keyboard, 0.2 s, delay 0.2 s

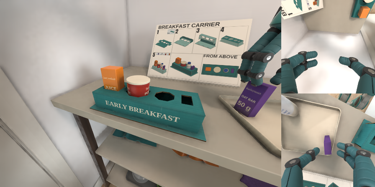R 280 68 202, -4 100 0, -100 -4 -4, 44, tips 0 -31 145, 12 31 146, -12 31 146. L -24 -265 411, -43 82 38, -44 18 -88, 49, tips 0 34 131, 12 -32 132, -12 -33 132. Base. Head 20 28. Camera 171, 0 47 88, 100 0 0

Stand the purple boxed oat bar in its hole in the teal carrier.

R> f5 z4
